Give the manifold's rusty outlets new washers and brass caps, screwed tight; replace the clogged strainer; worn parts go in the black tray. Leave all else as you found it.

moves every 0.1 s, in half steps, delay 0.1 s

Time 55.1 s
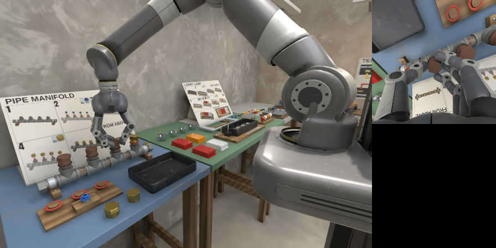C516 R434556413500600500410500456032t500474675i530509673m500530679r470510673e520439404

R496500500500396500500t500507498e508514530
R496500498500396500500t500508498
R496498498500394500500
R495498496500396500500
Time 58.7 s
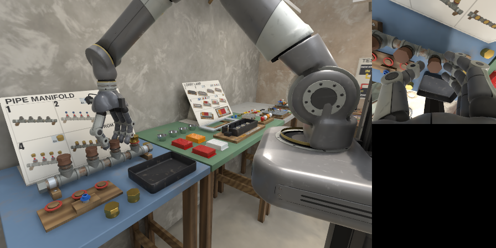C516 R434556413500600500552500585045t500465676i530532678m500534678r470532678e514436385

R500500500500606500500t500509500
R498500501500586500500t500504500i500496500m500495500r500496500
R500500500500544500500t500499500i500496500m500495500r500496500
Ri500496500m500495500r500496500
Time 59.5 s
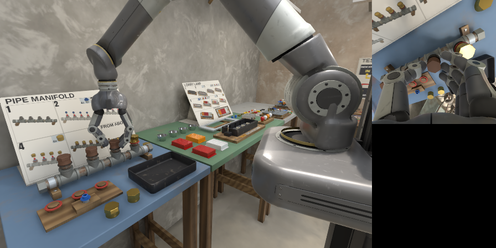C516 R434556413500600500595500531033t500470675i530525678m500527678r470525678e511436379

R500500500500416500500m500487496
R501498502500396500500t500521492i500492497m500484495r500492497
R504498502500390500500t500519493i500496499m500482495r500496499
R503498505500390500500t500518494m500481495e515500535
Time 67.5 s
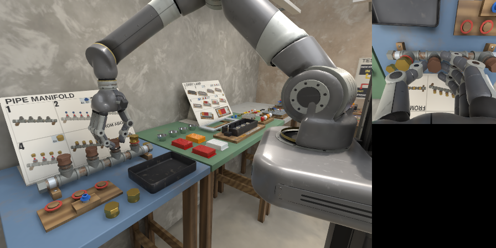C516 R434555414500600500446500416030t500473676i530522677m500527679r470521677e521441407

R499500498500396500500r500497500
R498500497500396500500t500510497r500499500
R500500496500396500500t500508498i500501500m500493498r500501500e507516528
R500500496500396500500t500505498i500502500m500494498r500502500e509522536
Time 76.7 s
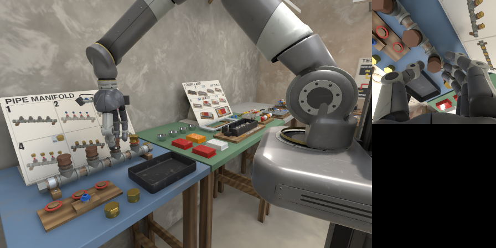C516 R434555414500600499497501600046t500464676i530533678m500534678r470532678e516436390

R499500498502606499500
R499500498501608502500t500501500i500499500m500498500r500498500
R500500500501606502500t500510500i500495500m500494500r500495500
R503498501500606500500e493500479
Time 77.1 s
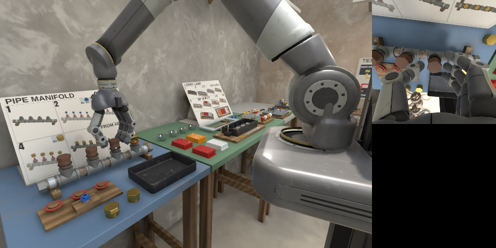C516 R434555413500600500578500563043t500466676i530532678m500532678r470531678e513435382

R500500500500578500500t500505500i500495500m500494500r500495500
R501500502500534500500t500499500i500495500m500494500r500495500
Rt500499500i500495500m500499500
R500500500502500499500t500508498i500498499m500496499r500498499
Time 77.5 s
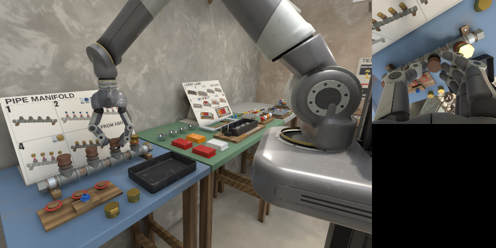C516 R434555413500600500595501531033t500470676i530526678m500527679r470526678e512435380

Rt500520494i500493498m500491497r500493498
Rt500529489i500489496m500485495r500488496
Rt500524490r500490497
R504500502500472500500t500520492i500494498m500483495
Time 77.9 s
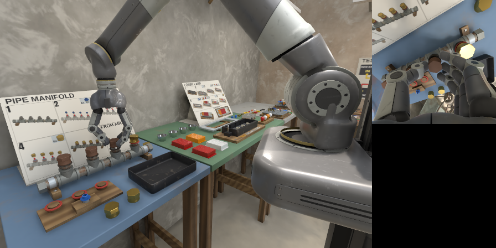C516 R433555413500600501595500531028t500477675i530516675m500528679r470515675e512436380

R505498502500426500500t500514495i500500501m500486497r500500501
R506498503499398498500t500508498i500505502m500489498r500504502
R505498504497390499500t500505499i500507502m500491498r500506502
R505500504498390501500t500503499i500507502m500493498r500507502
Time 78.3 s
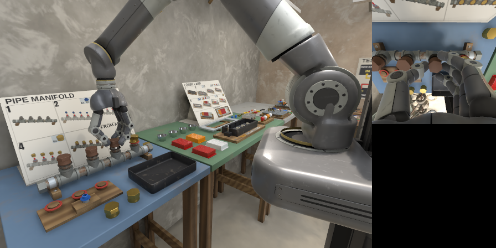C516 R433555413501600500555500583030t500476676i530518676m500528679r470517676e513436384

R502500503501390502500t500502499m500494498
R500500504500390500500t500502499i500504501m500495499r500504501e513502534
R499500503500390500500t500503499i500502500m500493498
R499500503500390500500t500507498i500499500m500492498r500499500
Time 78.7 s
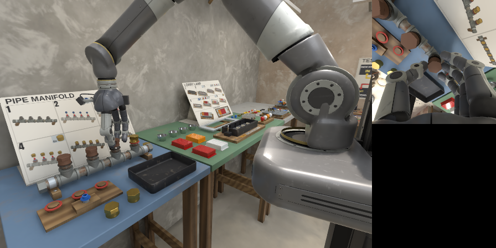C516 R434555413500600500486500599031t500474676i530523677m500527679r470522677e516436389

R498500501500392500500t500511497i500497499m500491497r500497499
R498500501500396500500t500514496i500495499m500490497r500496499
R498500501500396500500t500513496i500497499
R498500501500396500500t500510497i500499500m500491498r500499500
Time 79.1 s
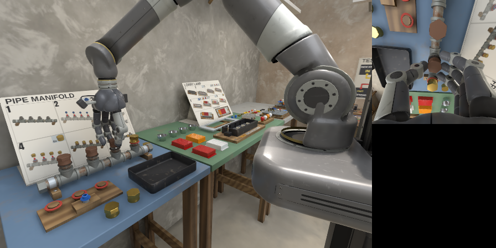C516 R434555413500600501413500549029t500475676i530520676m500527678r470519677e518437396

R497500502500396500500t500508497i500501500m500493498r500501500e510510534
R496500500500396500500t500506499i500502501
R497500499499396498500t500505499i500503501m500494499r500503501
R497500499499396498500m500493499
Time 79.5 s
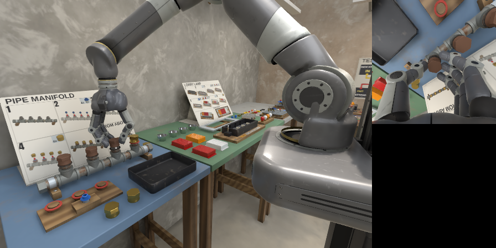C516 R434554414500600501404500472030t500474676i530521677m500527678r470520677e520439402

R496500498498396501500t500505499m500494499
R499500498498396501500
R499500498500396500500t500504498i500501500m500496498r500501500
R498500497500396500500t500503499i500502501m500496499r500502500
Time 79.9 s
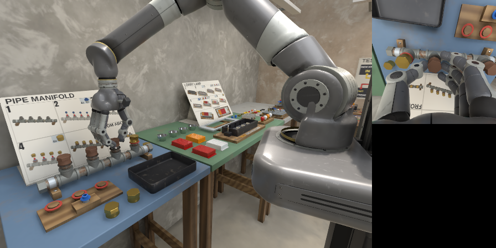C516 R434554414500600500452500412030t500473676i530523677m500527679r470522678e522441407

R499500498500396500500e507516528
R499500498500398500500t500505499i500501500m500495499r500501500
R501500497500398500500t500508497i500498499m500493498r500498499
R501502497500396500500t500510497i500497499m500492498r500497499e509526541
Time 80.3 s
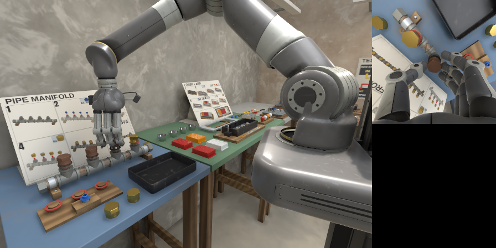C516 R434554414500600500519500402031t500473676i530524678m500527679r470523678e523443412

R501502497499396498500e514552570
R502500499499424498500t500504499i500499500m500497499r500499500e514550561
R502500499500466500500t500499500i500502500m500501500r500502500
R501500497500494500500t500497501i500504501m500502500r500504501
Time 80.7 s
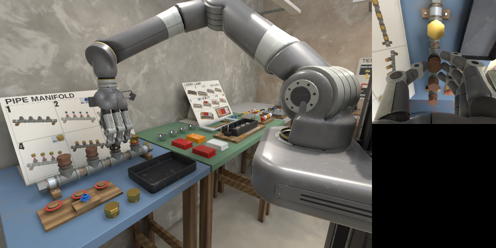C516 R434554414500600500575500434031t500473676i530522677m500527679r470521677e526452423

R501500497500508500500t500496500i500505501m500503500r500505501
R502502499500536500500t500496500i500506501m500504500r500506501e494480478
R502502499500574500500t500493499i500507500m500506500r500508500e485454442
R499498498500596500500i500506500r500507500e484452435
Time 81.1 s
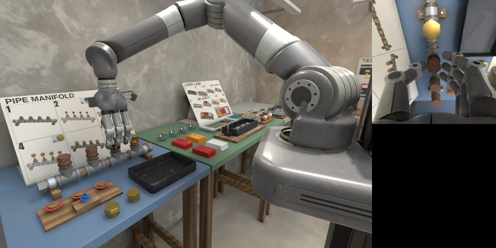C516 R434555413500600500553500415040t500468676i530528678m500531679r470528678e525447418

R498496501500602500500t500496499m500502499
R500500504500602500500t500499500i500502500
R501500502500604500500
R501500497500602500500i500501500
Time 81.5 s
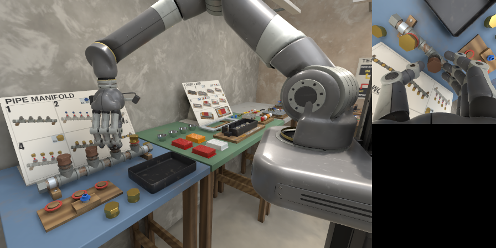C516 R434555414500600500477500403045t500465676i530532678m500533678r470532678e522442410

R500500500500602500500
R501500502500602500500r500501500
R500498500500602500500
R501500497500602500500e494492478
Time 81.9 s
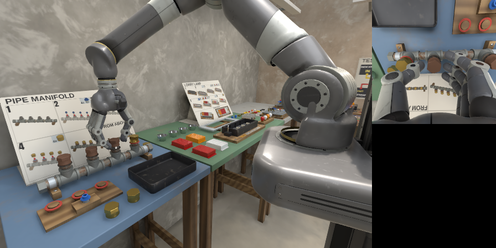C516 R434554413500600500415500448045t500465676i530533678m500533678r470533678e521439404

R500500500500602500500
R501500502500602500500
R500498500500604500500
R499500498500606500500
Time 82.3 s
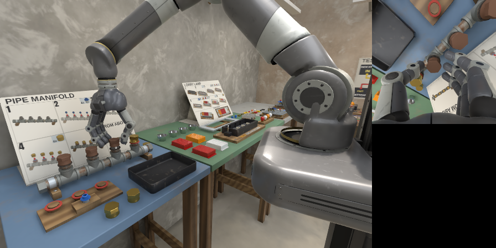C516 R434555413500600500403500524045t500465676i530533678m500533678r470533678e519438398

R500500500500606500500
R500500500500606500500e493494479
R502500499500606500500
R501500502500608500500
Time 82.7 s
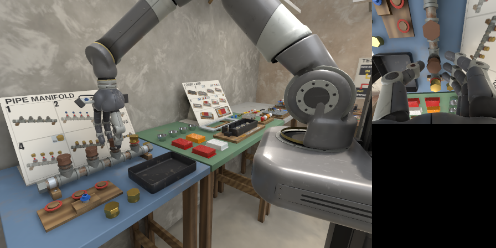C516 R434555413500600500451500587045t500465676i530533678m500533678r470533678e517436393

R500500500500608500500
R499500498502606499500
R500500500502606499500
R500500500501608502500
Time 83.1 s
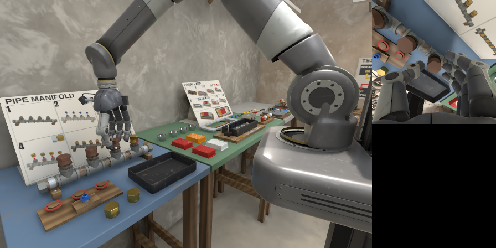C516 R434555413500600500521500598045t500465676i530533678m500533678r470533678e515436388

R500500500501608502500t500503500i500497500m500497500r500497500e494498478
R500500500500606500500t500505500i500495500m500491500r500490500
R500500500500604500500t500505500m500496500
R500500500500570500500t500505500i500495500m500496500r500496500
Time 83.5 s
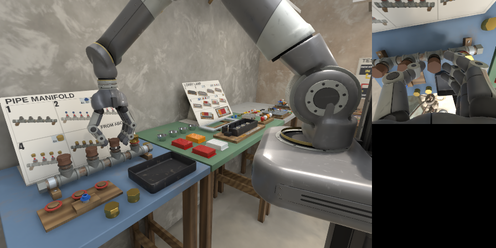C516 R434555414500600500591500542037t500468676i530529678m500528678r470526678e512435381

R502500499500526500500t500505500i500495500m500501500r500497500
R501500502t500502500i500499500m500500501r500501500
Rt500506498i500498499m500496499r500496499
R500500500500496500500t500513495i500494498m500492498r500493498
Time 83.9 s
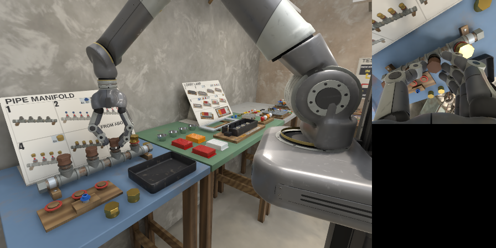C516 R434555413500600500595500531033t500472676i530526678m500528678r470524678e512435380

R500500500500462500500t500511497i500496499m500493498r500494499
R502500499500418500500i500497499r500496499
R503498501500396500500t500509497i500498500m500492498r500498500
R503498501500392500500
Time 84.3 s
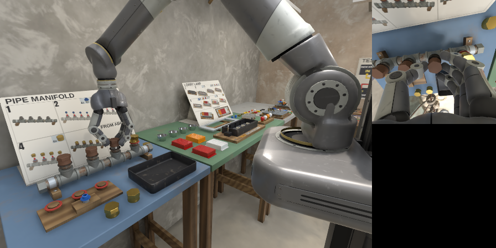C516 R434555413500600500568500573030t500475675i530521676m500527678r470519676e513435383

R501500502500390500500t500511497i500497500m500490498r500497500
R502498503500390500500e513502534
R502498503500392500500m500489498
R499500503500392500500t500511496i500498499r500498499
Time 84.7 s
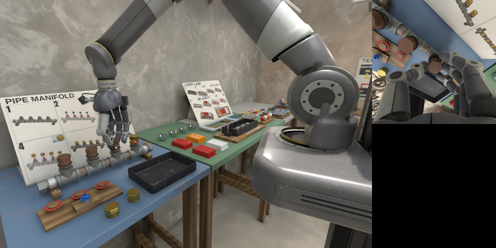C516 R434555413500600500492500600029t500475675i530519676m500527678r470516676e516436390

R499500503500392500500t500512496m500489497
R499498503498394501500m500488497
R498500504498396501500i500499500r500499500
R497500502500396500500
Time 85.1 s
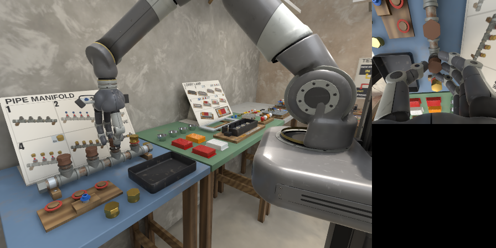C516 R434555413500600500429500570029t500475675i530518676m500527678r470515676e517436394

R497498502500396500500e509510532
R497500502500396500500
R496500500500396500500
R496500500500396500500
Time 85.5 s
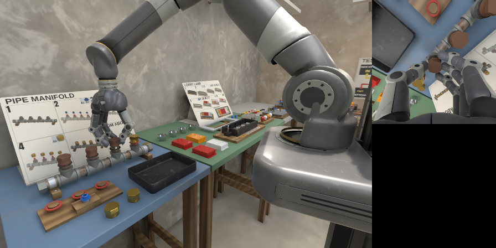C516 R434555414500600500400500498029t500475675i530517676m500527678r470514676e520438400

R497500499500396500500
R496500498500396500500
R496500498499396498500
R496500498499394498500e506516531
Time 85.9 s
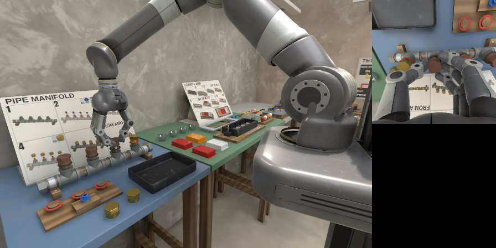C516 R434554414500600500439500421029t500475675i530517676m500527679r470514676e522440406

R498500497500396500500
R498500497500396500500
R499500494500396500500
R500500496500396500500
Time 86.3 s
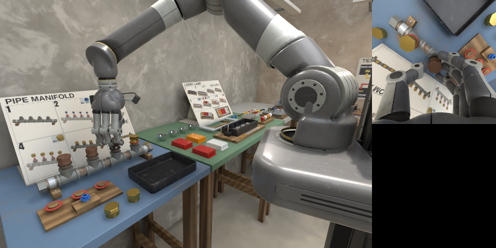C516 R434554414500600500504500400029t500475675i530517676m500527679r470514676e523442411

R502500495500396500500e511532547
R502500495499398498500e519554574
R501490497500432500500e515542556
R501478497500474500500e511512519
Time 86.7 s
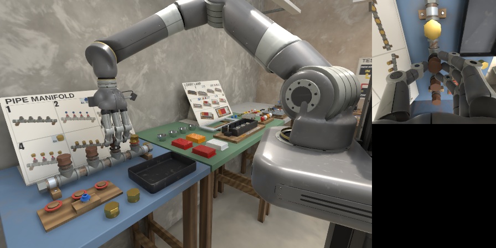C516 R434554414500600500573500432029t500476675i530517676m500528679r470514676e526451423

R502472495m500487496
R502474499t500510497m500485496r500499500
R499482503
R500492500
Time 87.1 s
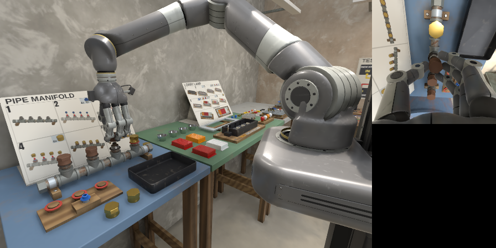C516 R434549414500600500575500434029t500477675i530517676m500529679r470514676e528450423

hold
hold
R515494494500540500500
R534488487500580500500
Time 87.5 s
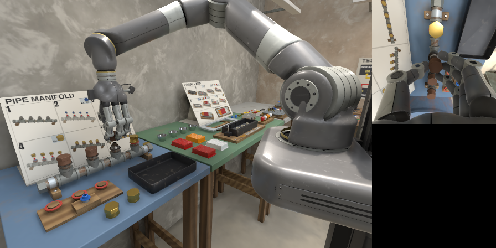C516 R434548413500600500572500430029t500477675i530517676m500529679r470513676e528449422

R558488481500590500500
R576496475500588500500e557450479
R591504469500586500500
R598510465497584499500
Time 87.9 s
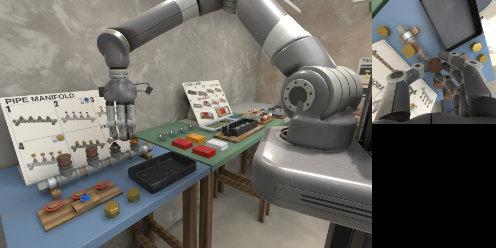C516 R448547408500600501512501401029t500477675i530517676m500529679r470513676e536440418

R601520463497584499500
R601530463499584498500
R593544466499586498500e527452427
R580556471499586498500i500499500m500484495e503460420
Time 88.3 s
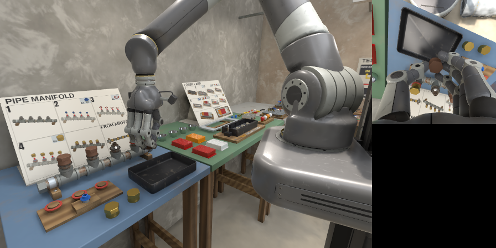C516 R470553400500600500450500413029t500477675i530517676m500529679r470513676e550427406

R559562478499582498500e486482448
R535564489500572500500e474502487
R519558496498550501500
R505546497498522501500
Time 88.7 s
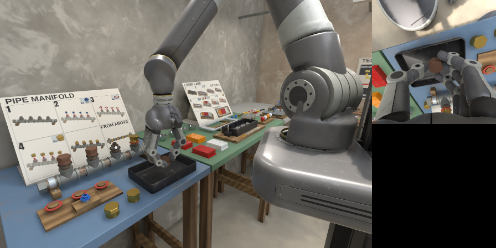C516 R481567397500600500411500455029t500477675i530516676m500529679r470513676e547423396

R501538497500506500500
R500534500
R501524502t500505499m500491498
R500510500t500501500m500499500
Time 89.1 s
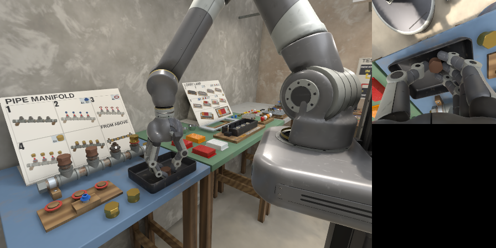C516 R481575396500600500408500460029t500477675i530516676m500529679r470513676e540427400

Rt500499500i500502500m500502500r500502500
Rt500497500i500503500m500503500r500503500
Rt500496499i500505500m500503499r500505500
Rt500491500i500511501m500506499r500513501
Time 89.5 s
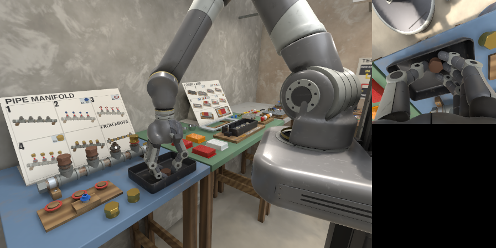C516 R481576396500600500408500460034t500475675i530518676m500532680r470515676e540427400

Ri500511502m500504499r500514502
Ri500510502m500500499r500512502
Rm500497499r500507501
Rr500504501
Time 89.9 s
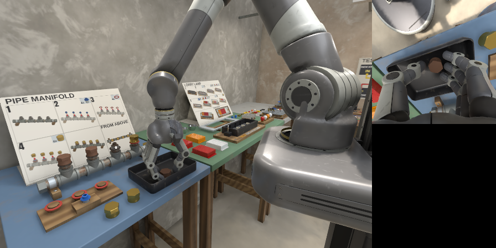C516 R481576396500600500408500460044t500467675i530529678m500535678r470529677e540427400

Ri500502500m500498500
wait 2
R500480500
R500462500500502500500
R501460502500516500500
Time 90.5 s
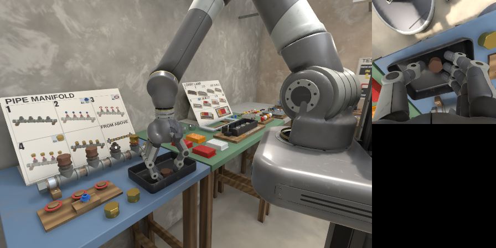C516 R481573396500600500408500460042t500467675i530532678m500532678r470531678e543425398

R496468500500536500500t500498500i500502500m500501500r500502500
R485474502500566500500
R473478501500590500500
R461476499499602498500m500501500
